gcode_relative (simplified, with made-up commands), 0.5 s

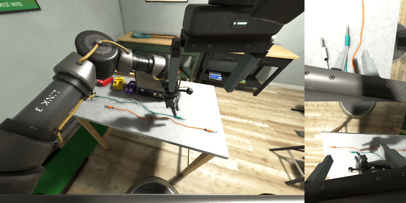R 300 -101 422, 0 0 -100, 0 100 0, 110. L 496 -138 85, -15 -29 -95, -90 44 1, 32. Base. Camera 131 0 551, 69 0 -72, 0 -100 0

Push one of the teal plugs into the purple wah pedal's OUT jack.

T2 G91 G1 X8.7 Y-17.4 Z-16.5 A-1.0 B0.3 C2.5 S31.7
